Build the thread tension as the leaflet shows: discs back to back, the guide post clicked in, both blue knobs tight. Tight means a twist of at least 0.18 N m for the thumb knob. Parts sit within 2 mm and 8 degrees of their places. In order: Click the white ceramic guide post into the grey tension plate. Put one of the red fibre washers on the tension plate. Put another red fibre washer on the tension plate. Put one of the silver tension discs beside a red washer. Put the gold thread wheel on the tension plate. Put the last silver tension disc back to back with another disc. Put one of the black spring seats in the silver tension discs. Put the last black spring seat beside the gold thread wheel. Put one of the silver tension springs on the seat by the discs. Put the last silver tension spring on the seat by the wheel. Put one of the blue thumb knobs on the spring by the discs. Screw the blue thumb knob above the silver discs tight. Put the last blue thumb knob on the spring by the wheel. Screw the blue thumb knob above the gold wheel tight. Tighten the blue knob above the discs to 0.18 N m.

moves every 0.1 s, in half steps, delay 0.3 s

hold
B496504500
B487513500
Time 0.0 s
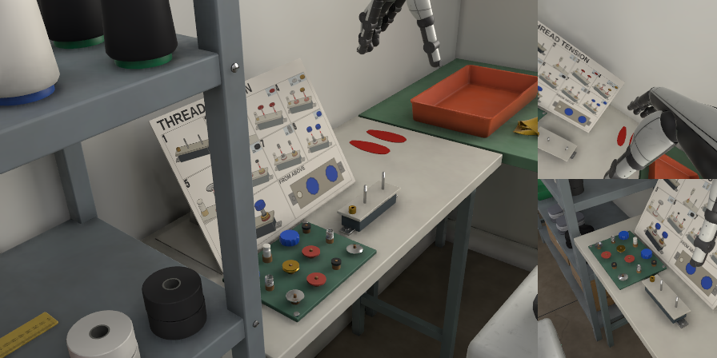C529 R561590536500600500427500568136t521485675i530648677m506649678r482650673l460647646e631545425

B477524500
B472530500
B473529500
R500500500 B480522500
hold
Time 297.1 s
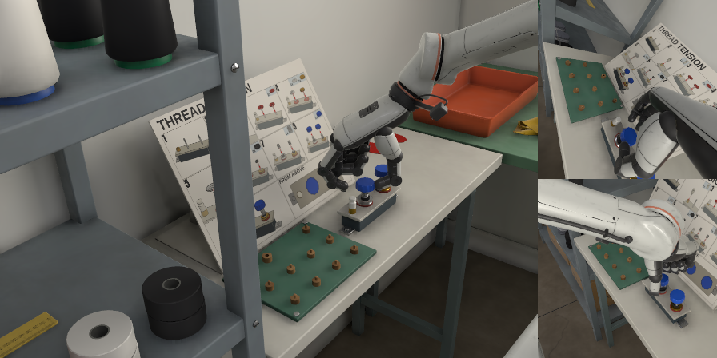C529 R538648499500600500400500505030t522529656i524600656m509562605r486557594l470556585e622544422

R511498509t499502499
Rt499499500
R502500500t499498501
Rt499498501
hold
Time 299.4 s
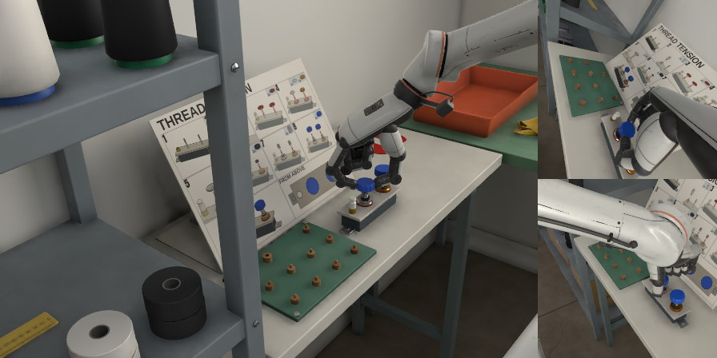C529 R541648501500600499400500505015t524541654i525593656m509562593r486558583l470558575e622544423

R502498498502538502500
R502498498502538500500
R502498500502540500500r499502499
R502498500500538500500
R502498498502536500500
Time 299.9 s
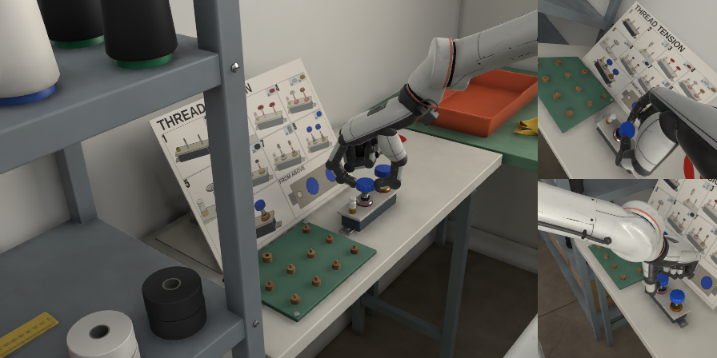C529 R541649501500600500407500538016t523541654i525593656m509564589r486560580l469559573e627544415

R502498498502536498500
R500496498502536500500
R500498500500536500500
R502498500500536500500
R502498500500536498500t506515494
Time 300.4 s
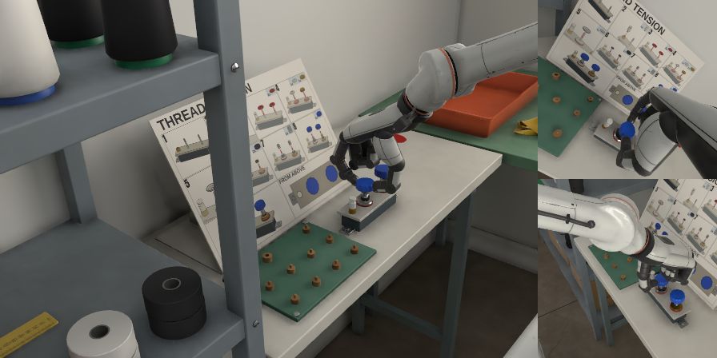C529 R542649501500600500424500565016t522541654i525593656m509565589r485561579l469560572e631544410

R500498498502538498500
R500498498502540498500
R502496500500540500500
R502496500500540500500
R500496500500540498500
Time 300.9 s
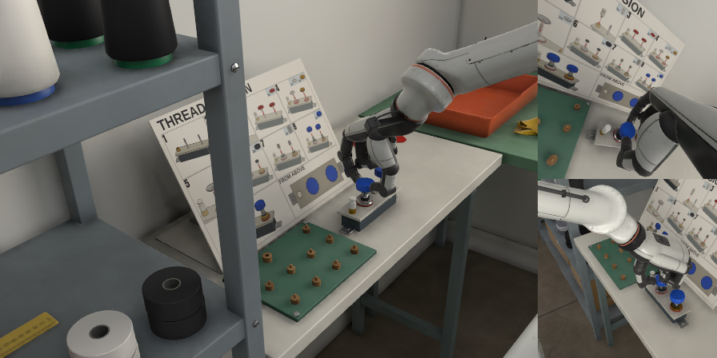C529 R542649501500600500453500588017t521540654i525592656m509565589r485561579l469560572e633544410

R500498500500538498500
R500498500500528498500
R500498500500518498500t508516494
R500498500500514498500
R498498498500514498500
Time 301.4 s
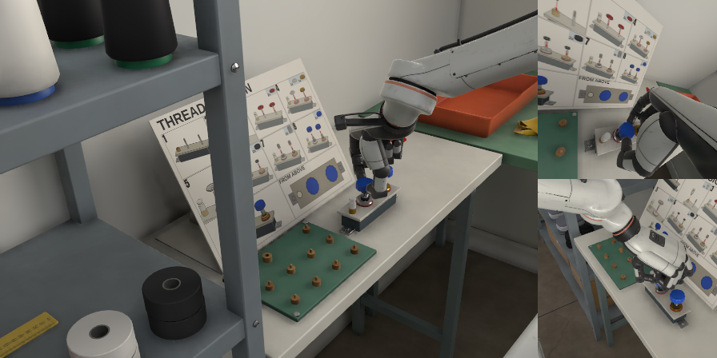C529 R542648501499600500487500599016t520540654i525591656m509565589r485561579l469560572e630544413

R496498500498516498500
R496498500498516500500
R496498500500514500500
R496498500500514498500t509516494i501487495
R496498500500514498500
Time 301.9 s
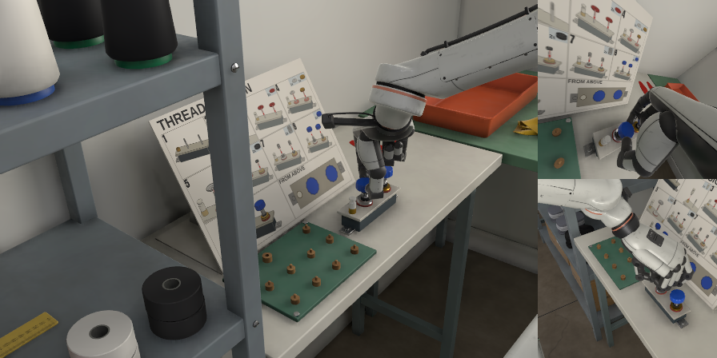C529 R543648501500600500501500600016t520540654i525591656m509565589r485561579l469560572e627544415

R494498500498514500500
R496498500498514500500
R502500500500498500500t510517494
hold
hold
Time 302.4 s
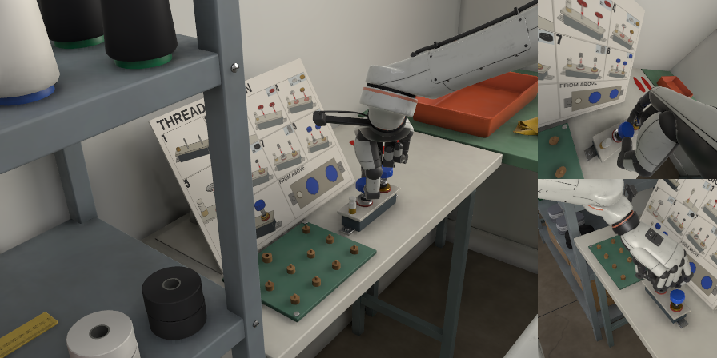C529 R543648500499600501511499599016t520540654i525591656m509565589r485561579l469560572e625544417

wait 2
R498498500t506512496i501491497
Rt502503499i501497499
R498496500t500499500i500501500
R498496500t500499500
R500494500t501498500i500501500
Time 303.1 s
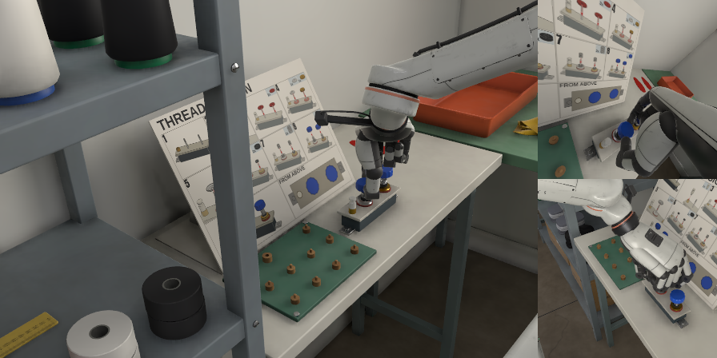C529 R543648500499600501510499599017t522540654i524591656m509565589r485561579l469560572e626544416

R500492500t501498500i500502499
R502488500t500493502i499507499m500499503r500499502l500499502
R502486500t500493503i498508501m500498509r500498506l501497504
R502478500t501496500m500497511r501495507l501497508
R502470500m500499510r500498508l501499504
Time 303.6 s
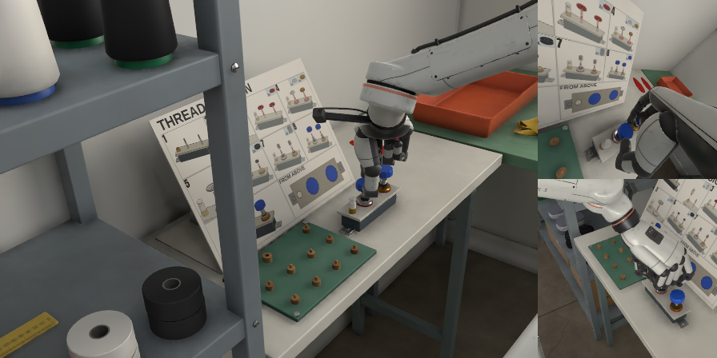C529 R542647500499600501511500599021t522537654i525594656m509565589r485561579l469560572e626544416

R502456498500494500500t501501499m500500507r500500505l500500502
R504448498500488498500r500501505l500500502
R506442496500480498500m500500503r500500503
R506444494500472500500r500500503l501500502
R509444493500468500500r500500502l501500502
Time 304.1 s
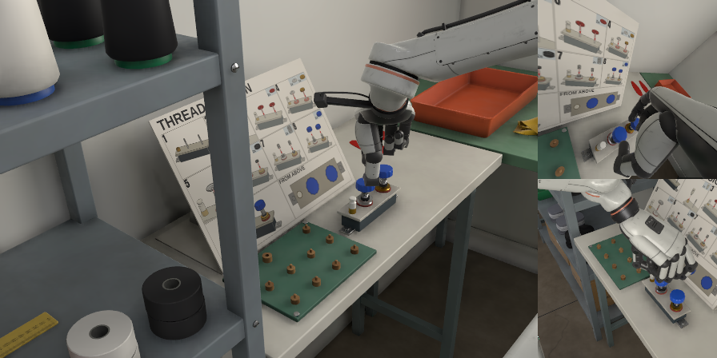C529 R542639500499600501508499600029t523531655i523602657m509562603r486558590l469557579e629544414

R513446493498468498500l501500502
R515446491498468498500l500500502
R513452489500470500500l500499502
R511462489500476500500
R511472493500482500500l501499501
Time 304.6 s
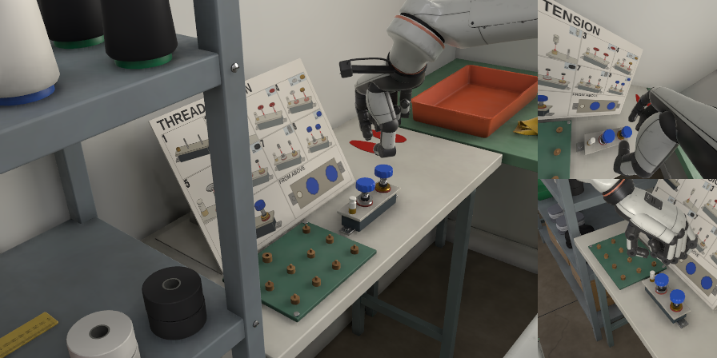C529 R545623498501600500480500598029t523532655i523602657m509562605r486557594l470556583e638545407

R506486496
R502494500498498500500
hold
hold
hold
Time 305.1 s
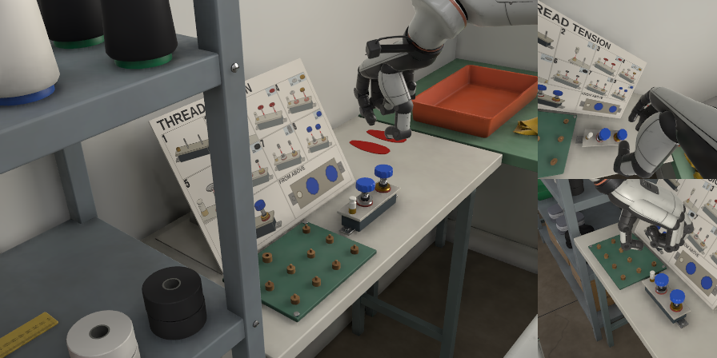C529 R547616496501600501464500593029t523532655i523602657m509562605r486557594l470555585e643547402

R502500500
R502502500
hold
R502500500
R502500500
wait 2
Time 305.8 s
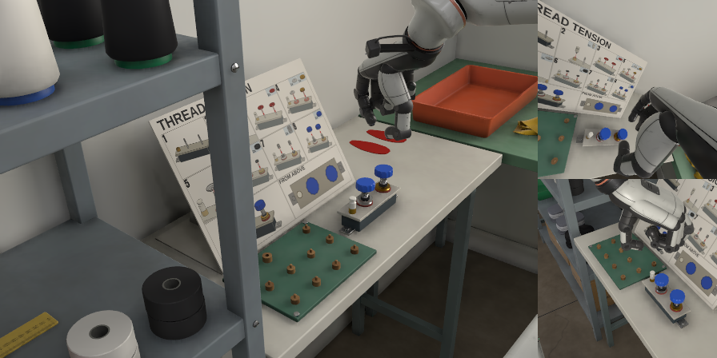C529 R547616496501600500464501593029t523532655i523602657m509562605r486557594l470555585e643547402

hold
hold
hold
hold
hold
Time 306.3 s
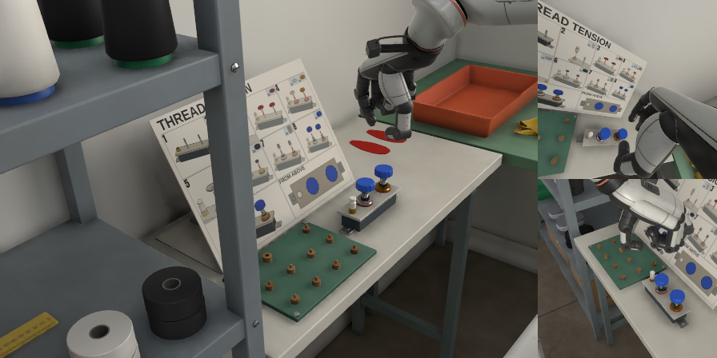C529 R547616496501600500464501593029t523532655i523602657m509562605r486557594l470555585e643547402

hold
hold
hold
hold
hold
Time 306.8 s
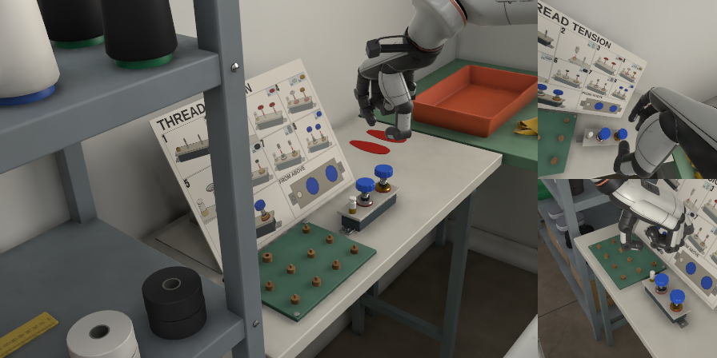C529 R547616496501600500464501593029t523532655i523602657m509562605r486557594l470555585e643547402

done
